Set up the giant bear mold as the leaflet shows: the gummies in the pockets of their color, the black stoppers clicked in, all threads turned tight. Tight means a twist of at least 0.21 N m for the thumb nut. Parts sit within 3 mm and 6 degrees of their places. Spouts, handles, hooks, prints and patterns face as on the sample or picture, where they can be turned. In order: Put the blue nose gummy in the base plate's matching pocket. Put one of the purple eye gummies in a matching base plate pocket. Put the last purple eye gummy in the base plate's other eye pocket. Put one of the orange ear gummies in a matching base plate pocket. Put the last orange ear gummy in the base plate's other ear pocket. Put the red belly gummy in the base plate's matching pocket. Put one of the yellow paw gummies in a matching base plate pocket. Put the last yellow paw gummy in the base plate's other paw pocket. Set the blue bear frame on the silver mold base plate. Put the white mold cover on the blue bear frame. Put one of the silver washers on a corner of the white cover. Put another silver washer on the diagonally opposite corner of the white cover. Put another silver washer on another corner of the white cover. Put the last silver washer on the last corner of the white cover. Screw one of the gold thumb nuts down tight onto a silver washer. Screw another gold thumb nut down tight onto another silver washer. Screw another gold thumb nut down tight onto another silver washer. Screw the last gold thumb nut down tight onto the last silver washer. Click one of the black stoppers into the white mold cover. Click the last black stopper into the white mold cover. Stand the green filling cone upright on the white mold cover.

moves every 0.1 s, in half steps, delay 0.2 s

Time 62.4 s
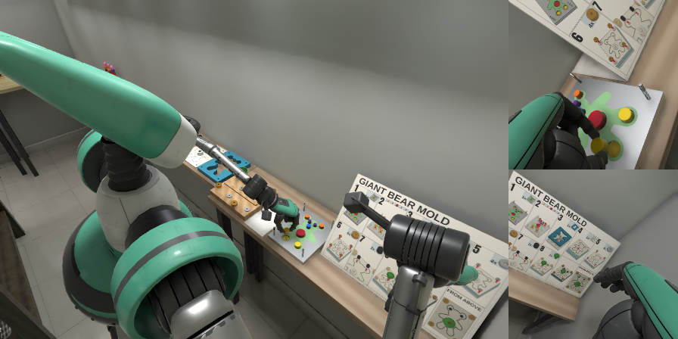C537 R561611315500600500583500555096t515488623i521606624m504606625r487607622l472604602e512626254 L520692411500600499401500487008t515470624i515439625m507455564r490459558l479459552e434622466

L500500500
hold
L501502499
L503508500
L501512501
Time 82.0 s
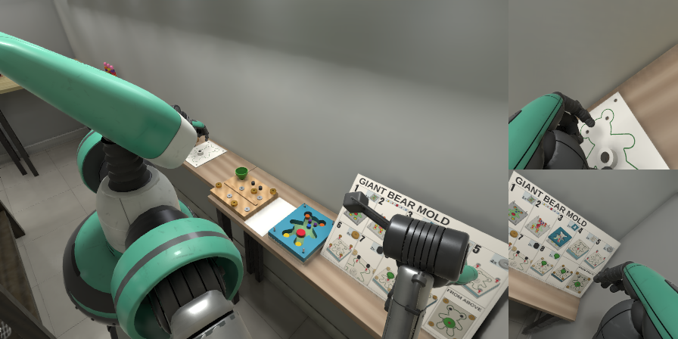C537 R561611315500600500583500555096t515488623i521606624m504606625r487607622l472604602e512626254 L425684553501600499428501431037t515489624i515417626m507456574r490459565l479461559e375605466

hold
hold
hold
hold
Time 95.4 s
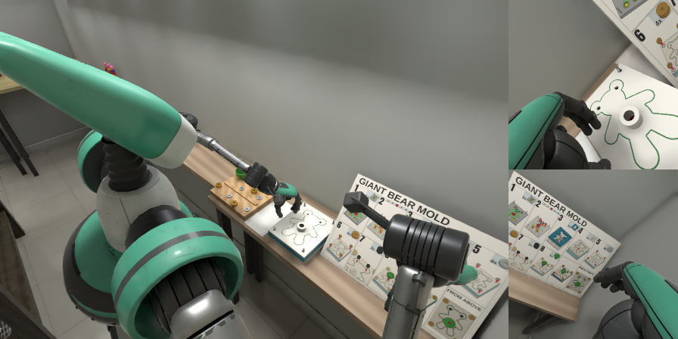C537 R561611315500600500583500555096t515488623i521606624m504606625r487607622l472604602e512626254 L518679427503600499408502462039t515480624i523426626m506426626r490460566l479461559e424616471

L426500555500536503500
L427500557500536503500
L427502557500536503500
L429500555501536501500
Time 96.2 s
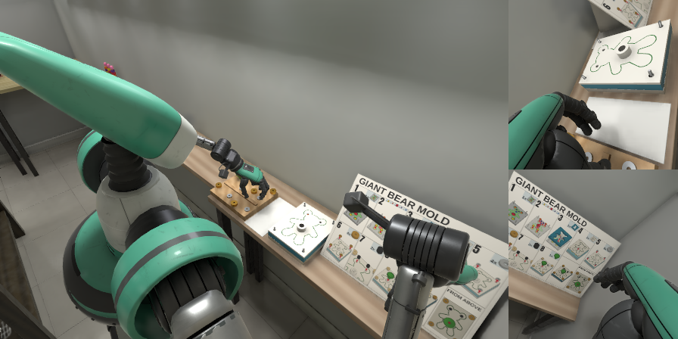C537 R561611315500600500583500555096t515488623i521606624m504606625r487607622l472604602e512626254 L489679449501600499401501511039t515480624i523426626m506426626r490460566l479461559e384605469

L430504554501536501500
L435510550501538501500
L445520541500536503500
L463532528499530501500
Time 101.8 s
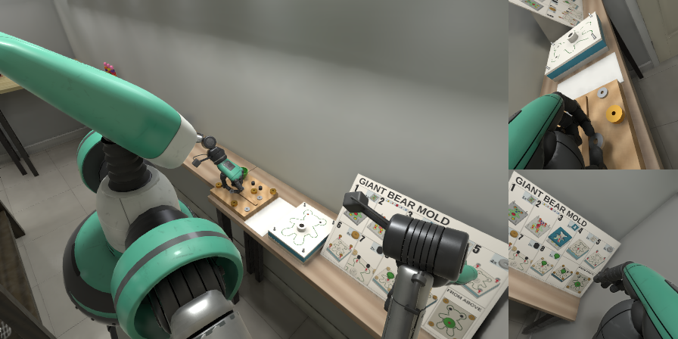C537 R561611315500600500583500555096t515488623i521606624m504606625r487607622l472604602e512626254 L475688463501600500415501552006t518469607i518439609m506456569r490459561l479460555e382606469

L595498456
L592498456500500500500
L592498456
L592498456
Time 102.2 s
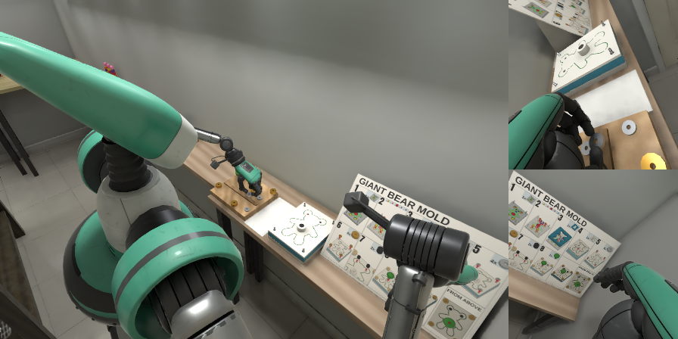C537 R561611315500600500583500555096t515488623i521606624m504606625r487607622l472604602e512626254 L494687454500600499415500552006t518469607i518439609m506456569r490459561l479460555e399607473

L593498454e595502498
L592500456e595500493
L593500457
L593500457t499499499
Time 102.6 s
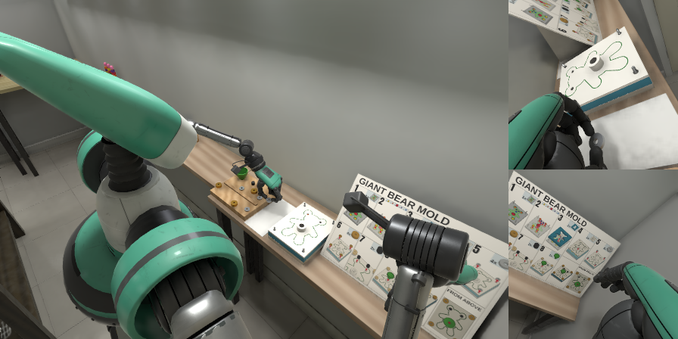C537 R561611315500600500583500555096t515488623i521606624m504606625r487607622l472604602e512626254 L512686445499600499415500553006t518469607i518439609m506456569r490459561l479460555e418608473

L592498456
L592498456
L592500456e587508460
L593498457e586508453
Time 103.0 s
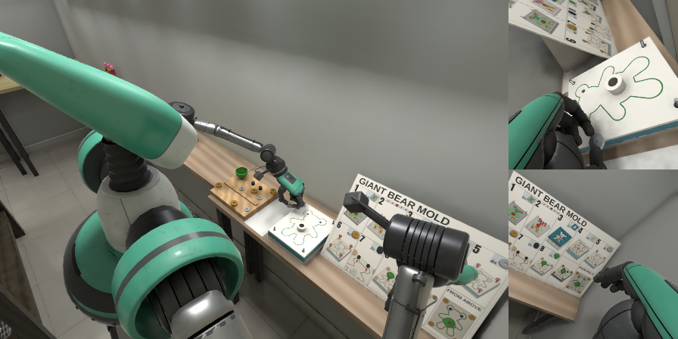C537 R561611315500600500583500555096t515488623i521606624m504606625r487607622l472604602e512626254 L531686436499600499415500553006t518469607i518439609m506456569r490459561l479460555e437611468

L593498457e585510445
L593500457
L585500460
L574498466
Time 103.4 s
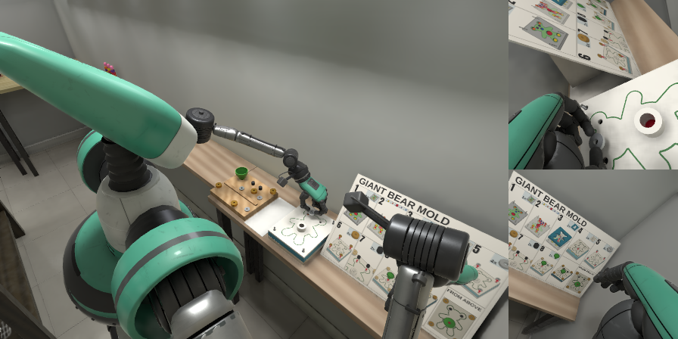C537 R561611315500600500583500555096t515488623i521606624m504606625r487607622l472604602e512626254 L550686427499600499415500553006t518469607i518439609m506457569r490459561l479460555e455613456

L551498476
L525500489
hold
hold
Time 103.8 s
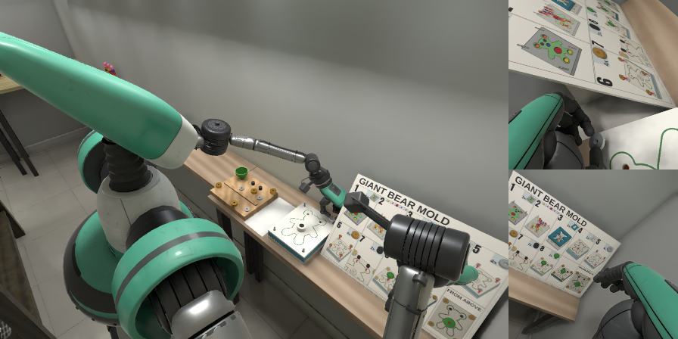C537 R561611315500600500583500555096t515488623i521606624m504606625r487607622l472604602e512626254 L563686420499600499415500553006t518469607i518439609m506457569r490459561l479460555e464616446

hold
hold
hold
L500502503502500496500
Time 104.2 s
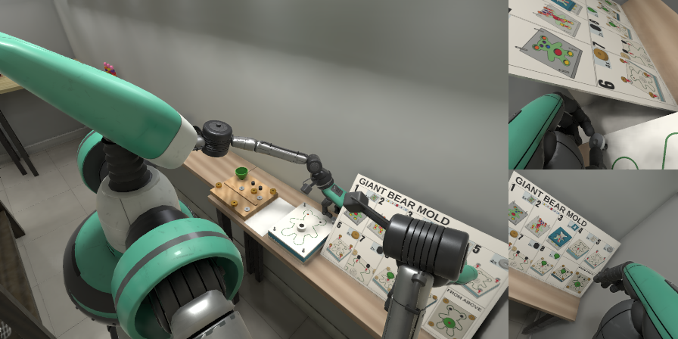C537 R561611315500600500583500555096t515488623i521606624m504606625r487607622l472604602e512626254 L563687420500600499415500553006t518469607i518439609m506457569r490459561l479460555e464616446

L498504504502500493500
L498508504
L500510500
L500512500
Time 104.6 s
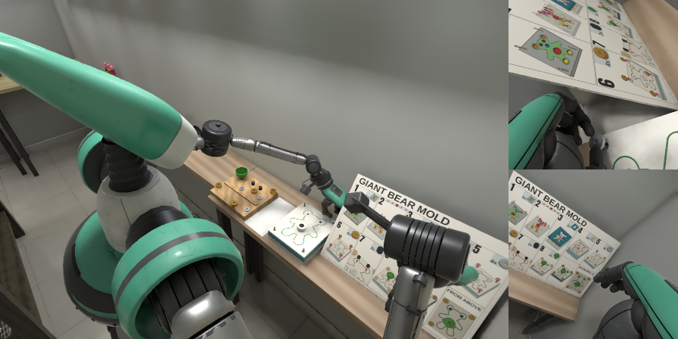C537 R561611315500600500583500555096t515488623i521606624m504606625r487607622l472604602e512626254 L564687421503600500415502552006t518469607i518439609m506457569r490459561l479460555e463617448

L500514500
L500516500
L499516499
L500510500
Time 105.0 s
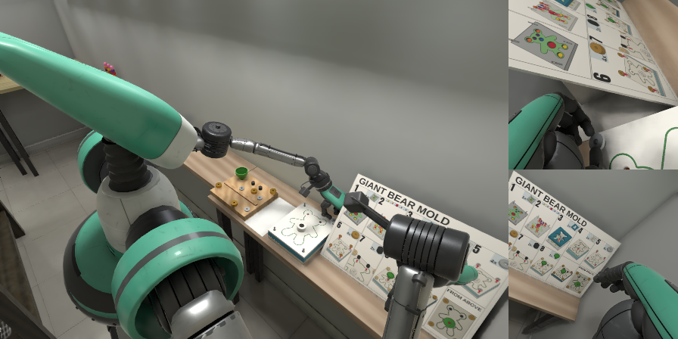C537 R561611315500600500583500555096t515488623i521606624m504606625r487607622l472604602e512626254 L564690421503600500415502553006t518469607i518439609m506457569r490459561l479460555e463619447

hold
L500500500
hold
hold
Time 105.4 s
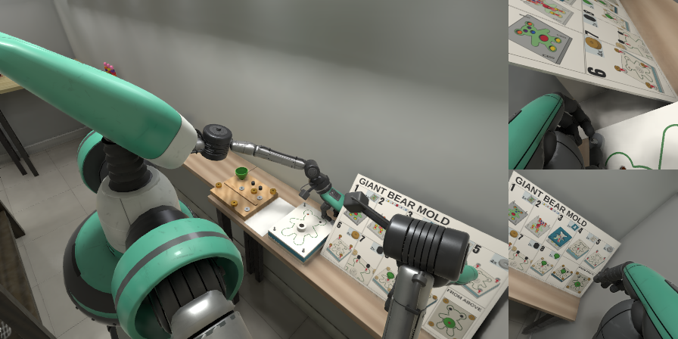C537 R561611315500600500583500555096t515488623i521606624m504606625r487607622l472604602e512626254 L564692421503600500415503553007t518469607i518439609m506457569r490459561l479460555e463619446

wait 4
Lt500499500i501502499
Lt500499500i500501500
Lt500501500i500499500
Lt500503500i499497500
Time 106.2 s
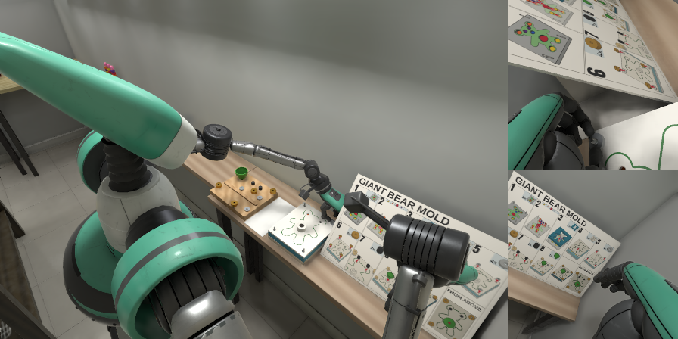C537 R561611315500600500583500555096t515488623i521606624m504606625r487607622l472604602e512626254 L564692421503600500415503553007t518470607i518439608m506457569r490459561l479460555e463619446

Lt500504501i499496500r500500501
Lt499506501i499493500m500500502r500500502l500500501
Lt499503499i499495499m500500504l500500502
Lm500500504r500500502
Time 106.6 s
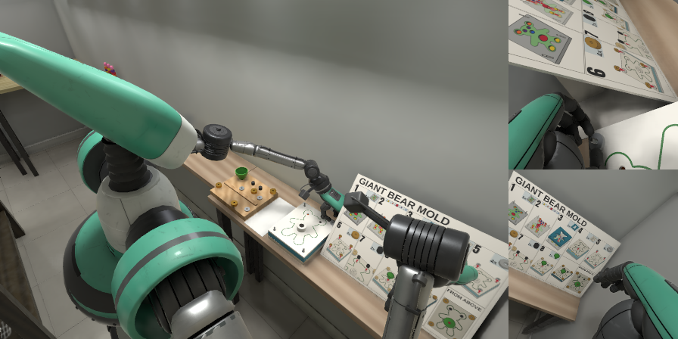C537 R561611315500600500583500555096t515488623i521606624m504606625r487607622l472604602e512626254 L564692421503600500415502553011t518473608i517436609m506457569r490459561l479460555e463619446

Lm500500503r500500502l500500502
Lm500500502r500500502
L496490501t500501500i500499500r500500502
L490472504500502500500l500501501e492476518
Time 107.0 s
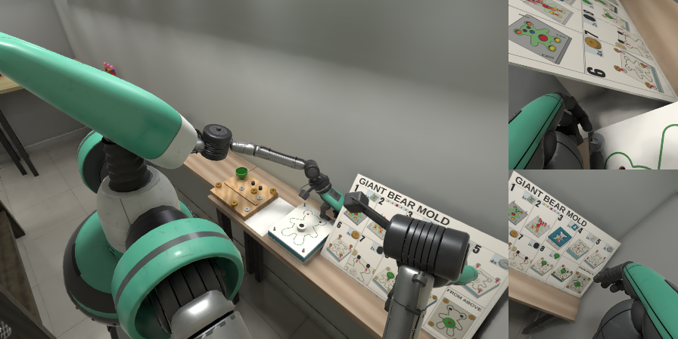C537 R561611315500600500583500555096t515488623i521606624m504606625r487607622l472604602e512626254 L564692421503600500415502553016t517475606i517432608m506457573r490459564l478460558e463619446

L467466511500506500500
L434478522500512500500r500501501
L406494530500514503500
L396500534500516503500
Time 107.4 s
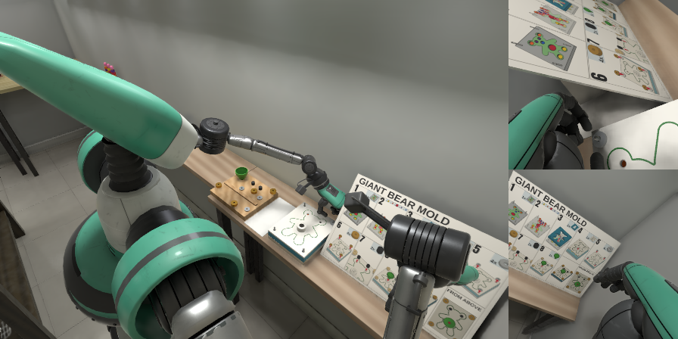C537 R561611315500600500583500555096t515488623i521606624m504606625r487607622l472604602e512626254 L557687423503600500417502556017t517476606i517431608m506457574r490459565l478461559e458615453

L393500533499516501500
L393500533499516501500e412490552
L395500532500516503500
L395500532500518503500
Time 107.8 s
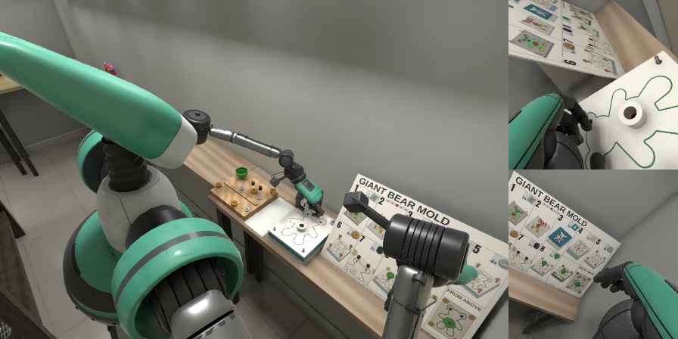C537 R561611315500600500583500555096t515488623i521606624m504606625r487607622l472604602e512626254 L536687430503600500423502564017t517476606i517431608m506457574r490460566l478461559e440613466

L395502532500518503500
L395502535500516503500
L393502533498516504500
L395500532498516504500e410490510
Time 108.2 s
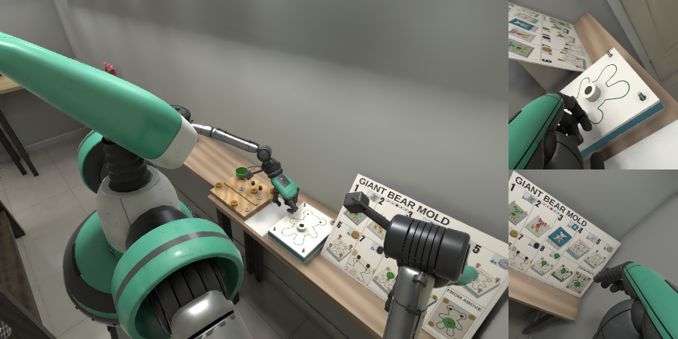C537 R561611315500600500583500555096t515488623i521606624m504606625r487607622l472604602e512626254 L515687436502600500431501573017t517476606i517431608m506457574r490460566l478461559e422612472

L396504531500516503500e416486505
L398508532500518503500
L415520528500516503500
L442534519500514503500
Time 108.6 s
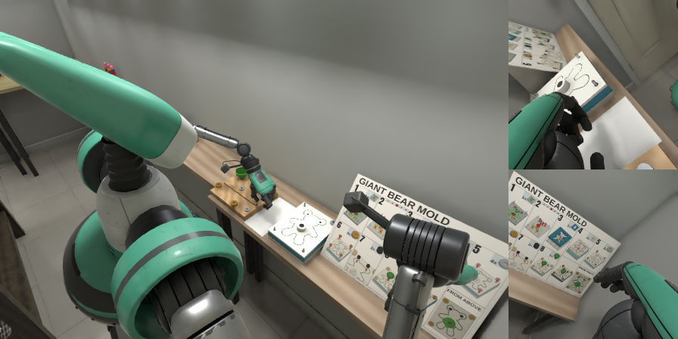C537 R561611315500600500583500555096t515488623i521606624m504606625r487607622l472604602e512626254 L494687443501600500440501580017t517476606i517431608m506457574r490460566l478461559e404610473

L470536511
L488522505499504501500
hold
hold
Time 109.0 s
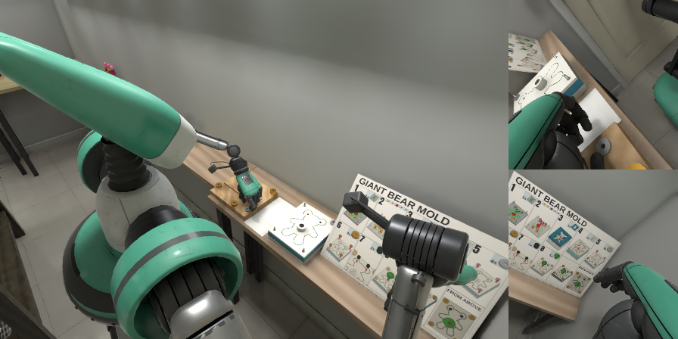C537 R561611315500600500583500555096t515488623i521606624m504606625r487607622l472604602e512626254 L486693446501600500445501583017t517476606i517431608m506457574r490460566l478461559e399612473

hold
L500516500
L500530500t500497500i500503500
L500528500t501495500i501505500
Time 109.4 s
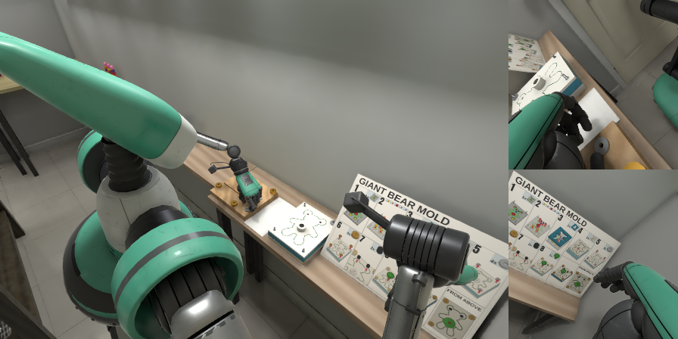C537 R561611315500600500583500555096t515488623i521606624m504606625r487607622l472604602e512626254 L486694446500600499445501584017t517476606i517431608m506457574r490460566l478461559e400612473

hold
Li501505500
Lt500498500i500505500
Li500505500
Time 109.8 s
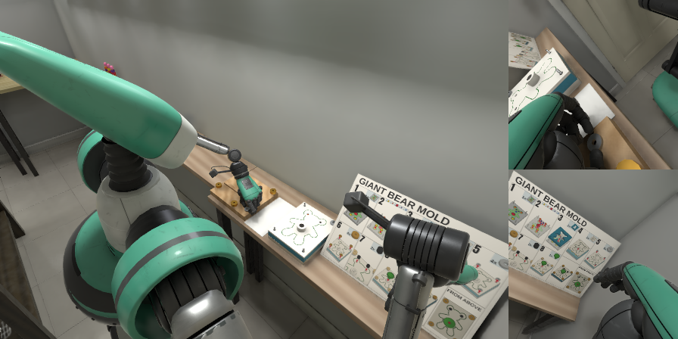C537 R561611315500600500583500555096t515488623i521606624m504606625r487607622l472604602e512626254 L486698446500600499445501584009t518471607i518436608m506457574r490460566l478461559e401613472

Lt500498500i500505500
Lt500500499i500502499l501500500
L500498500t500499499m500500497r500500498l501500498
L500492500t500497498i500503498r500500497
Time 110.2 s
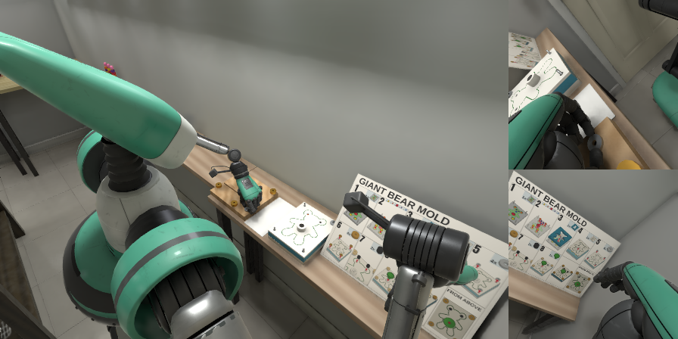C537 R561611315500600500583500555096t515488623i521606624m504606625r487607622l472604602e512626254 L487697446500600499445501584008t517471607i518439608m506457574r490460566l478461559e401613472

L500478497m500500497l500500497
L508456491m500500497r500499497
L518440478l500499498
L535444455i501504499e525484504
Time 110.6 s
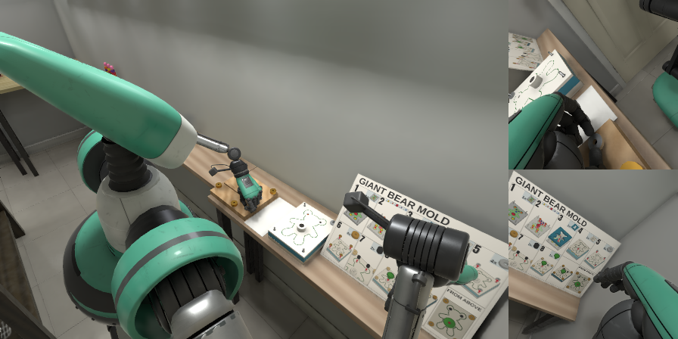C537 R561611315500600500583500555096t515488623i521606624m504606625r487607622l472604602e512626254 L487693445500600499445501583007t517470606i518439608m506457570r490460562l478461556e400612473

L552460432e551490506
L564478419e572500503
L569492418e579506499
L569496418500500500500
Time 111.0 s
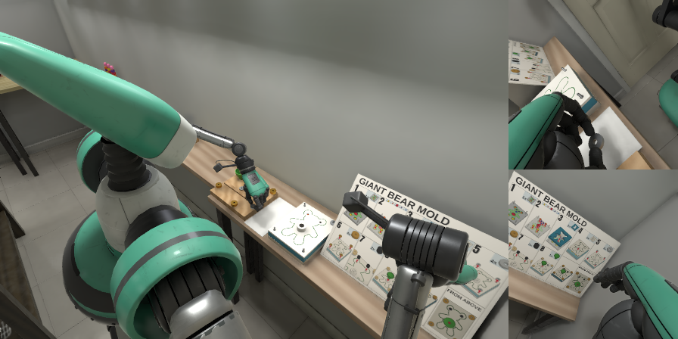C537 R561611315500600500583500555096t515488623i521606624m504606625r487607622l472604602e512626254 L496685433500600500445500584007t517470606i518439609m506457569r490459561l478460555e408610473

L563500420
L549508435
L535514455
L517514480
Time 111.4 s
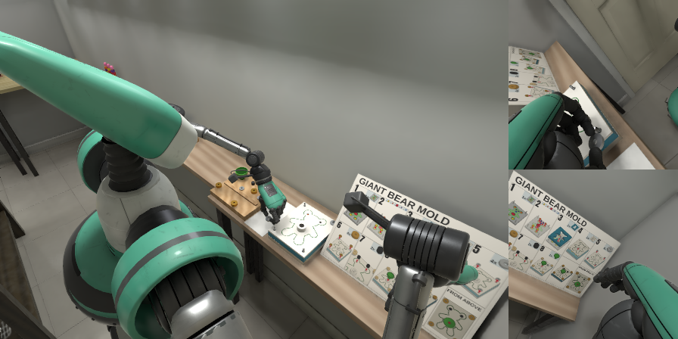C537 R561611315500600500583500555096t515488623i521606624m504606625r487607622l472604602e512626254 L509685416499600500445500584007t517470606i518439609m506457569r490459561l478460555e424612471

L505506493
hold
hold
L500498500
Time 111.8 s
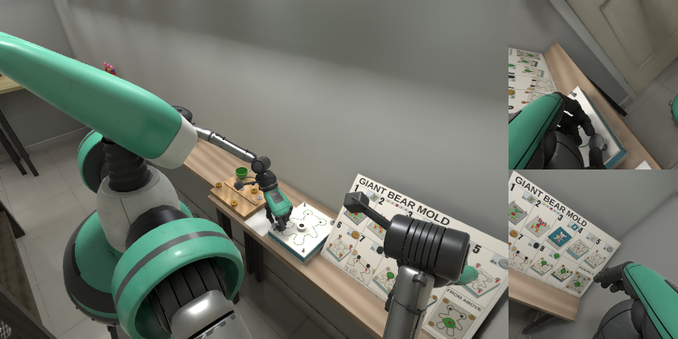C537 R561611315500600500583500555096t515488623i521606624m504606625r487607622l472604602e512626254 L511687415500600500445500584007t517470606i518439609m506457569r490459561l478460555e428613470

hold
hold
L500498500
hold
L500498500t501499500i500504498r500500499
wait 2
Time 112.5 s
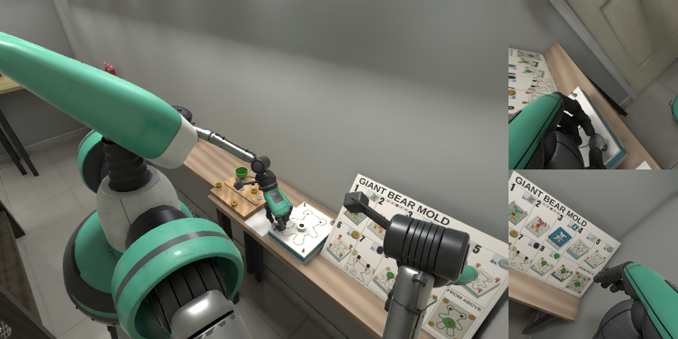C537 R561611315500600500583500555096t515488623i521606624m504606625r487607622l472604602e512626254 L511686415500600500445500584007t517470606i518439609m506457569r490459561l478460555e427613470

L501502501500500494500
L503506503501500489500
L500510503
L500510500
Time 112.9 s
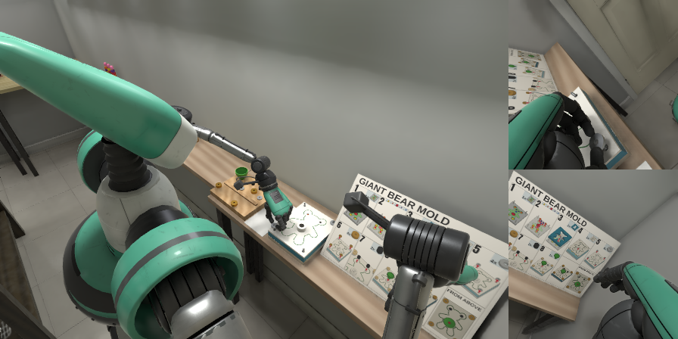C537 R561611315500600500583500555096t515488623i521606624m504606625r487607622l472604602e512626254 L511687415502600500445501584007t518470607i518439608m506457569r490459560l478460555e426614471

L500512500
L500514500e504500499
L500516500
L500516500
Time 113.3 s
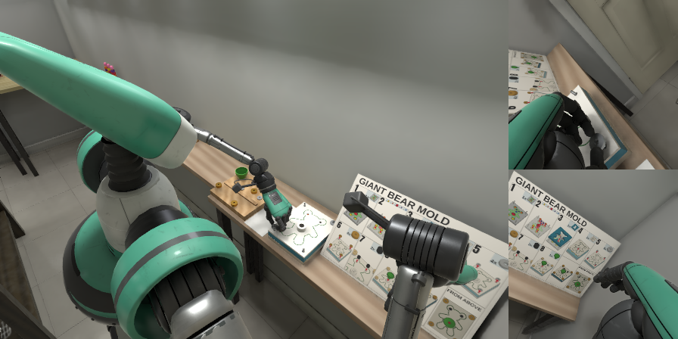C537 R561611315500600500583500555096t515488623i521606624m504606625r487607622l472604602e512626254 L511690415505600500445503584007t518470607i518439608m506457569r490459560l478460555e426615470

hold
L500504500
hold
hold
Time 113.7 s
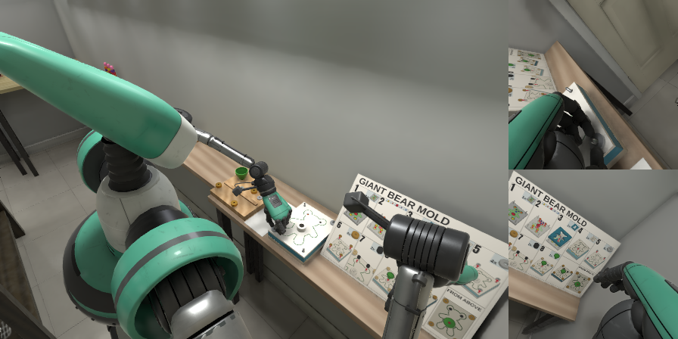C537 R561611315500600500583500555096t515488623i521606624m504606625r487607622l472604602e512626254 L511692415505600500445503584007t519470607i518439608m506457569r490459560l478460555e427615470

hold
hold
L500502500
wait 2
Li500502499
Lt500500501i500501500
Lt500501500i500499500
Lt500502500i500498500
Lt500503500i500497500
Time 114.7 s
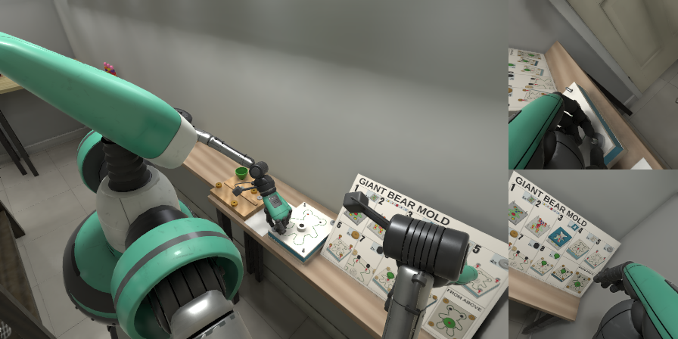C537 R561611315500600500583500555096t515488623i521606624m504606625r487607622l472604602e512626254 L512692415505600500445503584007t519470607i518439608m506457569r490459560l478460555e427615470

Lt500504500i500496500
L499498501t499504500i499494500m500500502r500500502l500500502
Lt499502499m500500504r500501503l500501503
Lm500500504r500501504l501501503
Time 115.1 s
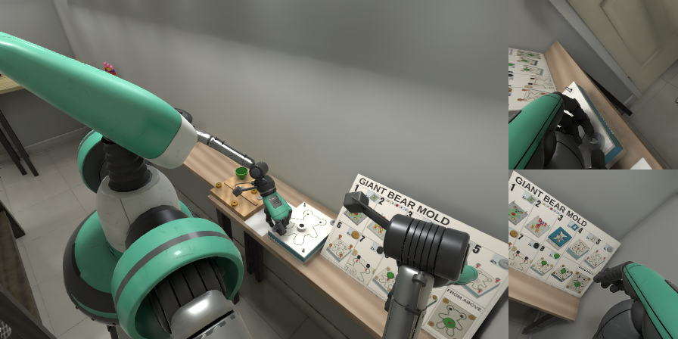C537 R561611315500600500583500555096t515488623i521606624m504606625r487607622l472604602e512626254 L511692415505600500445503584013t518474607i518435608m506457569r490459561l478460555e427615470

Lm500500503l501501503
L500486500500498500500m500500502r500500502
L498462504501494499500
L491454529503486497500t499501500i500499499r500500501
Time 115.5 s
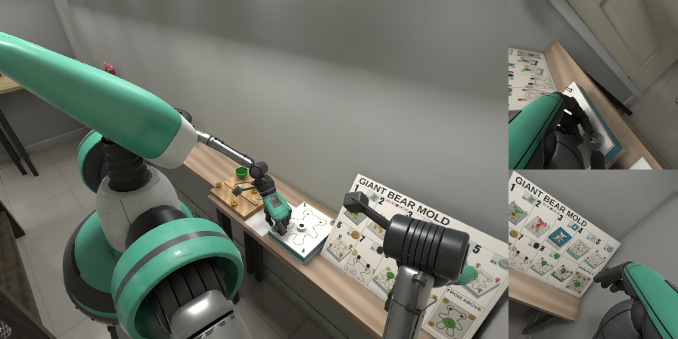C537 R561611315500600500583500555096t515488623i521606624m504606625r487607622l472604602e512626254 L511690415505600500444503583016t518475606i517432608m506457574r490460565l479461559e427615470

L481468565506476498500
L473486596506468498500e430474514
L470496610506464498500
L469498613507464496500
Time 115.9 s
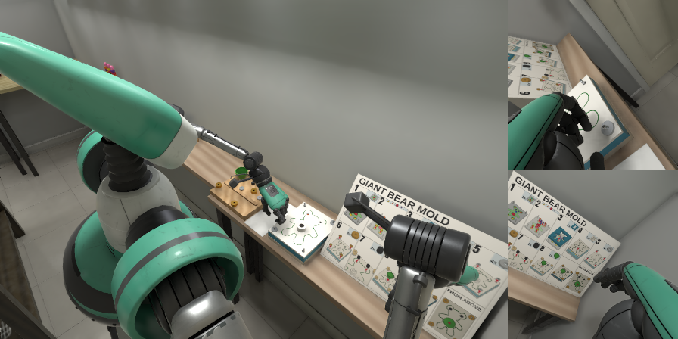C537 R561611315500600500583500555096t515488623i521606624m504606625r487607622l472604602e512626254 L508685426506600504433501574017t517476606i517431607m506457574r490460566l479461559e417610473

L470500610507464496500
L471506606507464496500
L471516603507464496500
L478530584507468496500
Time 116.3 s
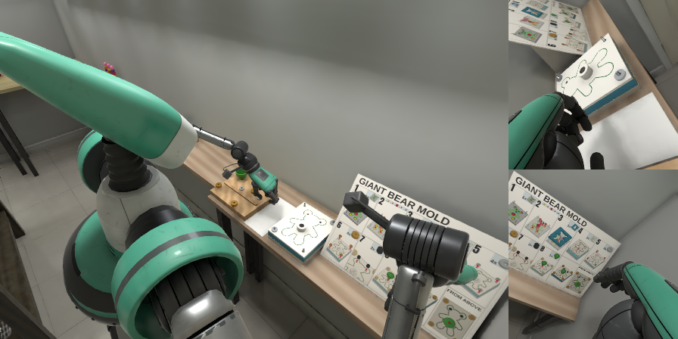C537 R561611315500600500583500555096t515488623i521606624m504606625r487607622l472604602e512626254 L503685449507599510416501555017t517476606i517431607m506457574r490460566l479461560e402608473

L484544554506472498500
L493542525504482499500
L497524508503492500500
hold
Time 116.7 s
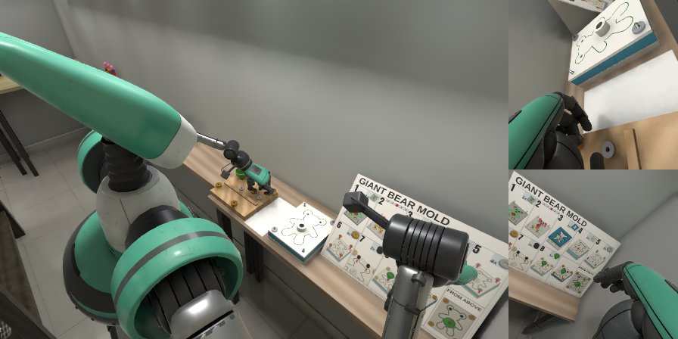C537 R561611315500600500583500555096t515488623i521606624m504606625r487607622l472604602e512626254 L499692462507599515407501538017t517476606i517431607m506457574r490460566l479461560e398610473

hold
hold
L500518500
L500532500t500497500i500502500e514506501
L499528499t501495500i501504501e511504501
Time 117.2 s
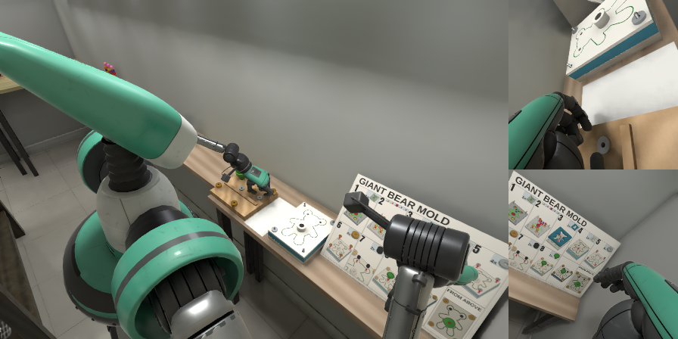C537 R561611315500600500583500555096t515488623i521606624m504606625r487607622l472604602e512626254 L499694462507599516407501537017t517476606i517431607m506457574r490460566l479461560e398610473

Li501504501e506500500
Li501505500
Lt500498500i500505500
Li500505500
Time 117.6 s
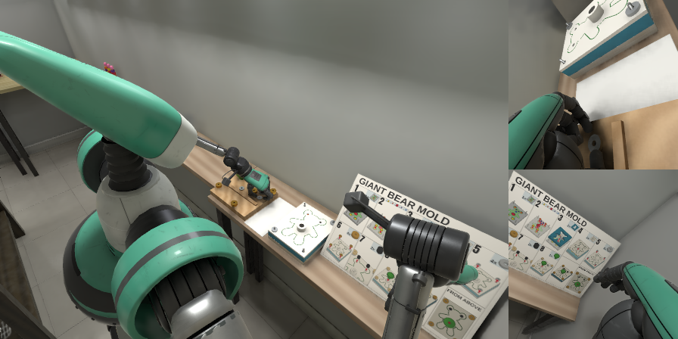C537 R561611315500600500583500555096t515488623i521606624m504606625r487607622l472604602e512626254 L499698462507599515407500537011t517472607i518434608m506457574r490460566l479461560e400611473

Lt500498500i500505500
Lt500501499i500501499
Lt500499498i500502498m500500498r500500498l500500498
L499490501m500500497r500500497
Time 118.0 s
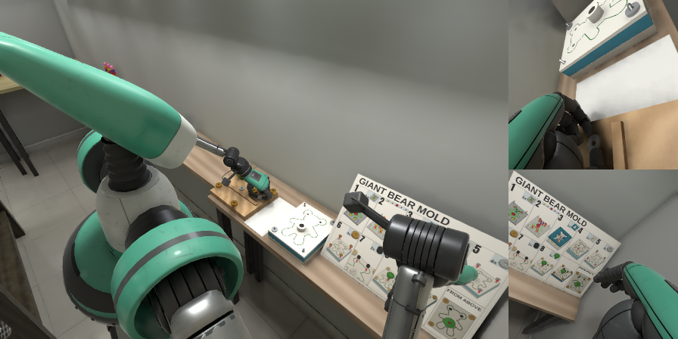C537 R561611315500600500583500555096t515488623i521606624m504606625r487607622l472604602e512626254 L499697462507599515407500537008t517471607i518439609m506457574r490460566l479461560e400611473

L501474499t500497499i500503499m500500497l500500497
L517448493m500500497r500499498
L539434484r500499498l500499498
L570442470m500499498
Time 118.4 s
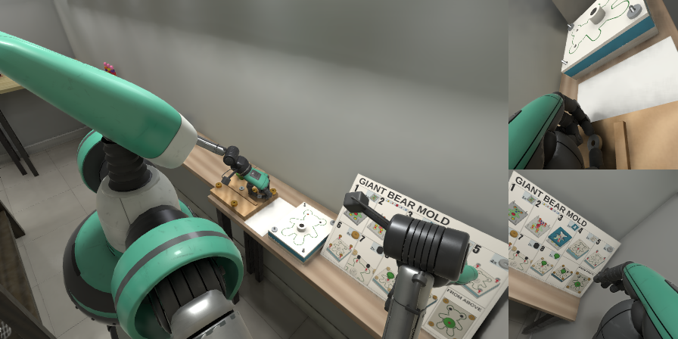C537 R561611315500600500583500555096t515488623i521606624m504606625r487607622l472604602e512626254 L499694462507599515407500537008t517470606i518438608m506457571r490460563l479461557e399609473

L593466460e585494505
L607486455
L612494457
L609498454
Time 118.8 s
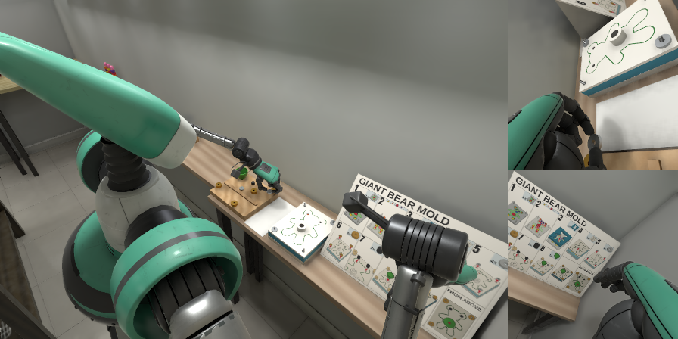C537 R561611315500600500583500555096t515488623i521606624m504606625r487607622l472604602e512626254 L514685455507599515407500537008t518470606i518438608m506456569r490459561l478460556e414608473

L605500455
L584508462
L562516474
L532514488
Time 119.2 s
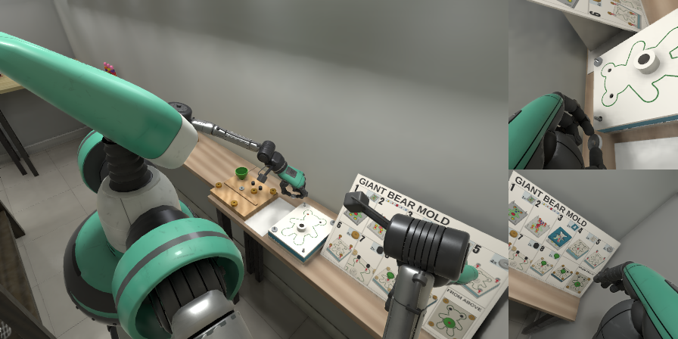C537 R561611315500600500583500555096t515488623i521606624m504606625r487607622l472604602e512626254 L536684446506599515407500537008t518470606i518438608m506456569r490459561l478460556e435611469

hold
L499500501
hold
hold
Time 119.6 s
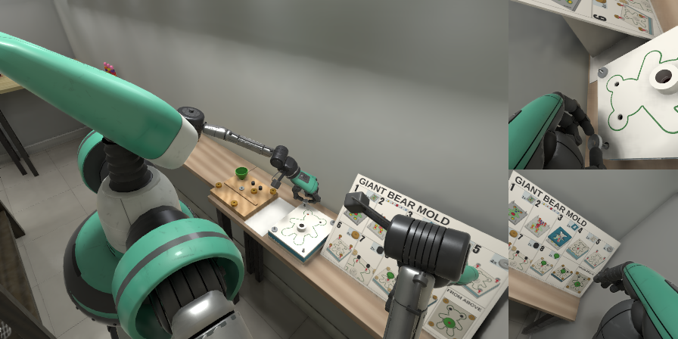C537 R561611315500600500583500555096t515488623i521606624m504606625r487607622l472604602e512626254 L542686444506599515407500537008t518470606i518438608m506456569r490459561l478460556e439613467

L499504501
L497506500
L496510501
L497510500
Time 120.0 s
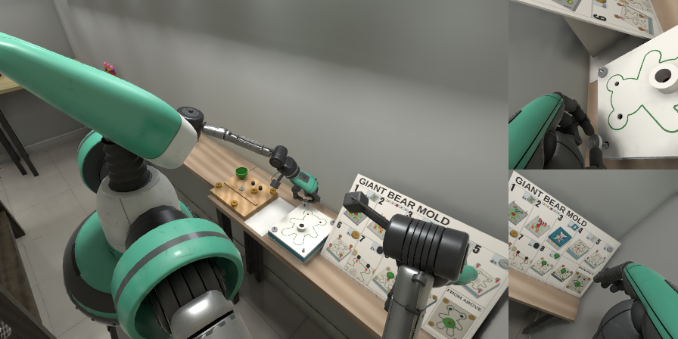C537 R561611315500600500583500555096t515488623i521606624m504606625r487607622l472604602e512626254 L541687444507599515407500537008t518470606i518438608m506456569r490459561l478460556e438613467

L499512501
L501512499
L500516500e506500498
L500516500
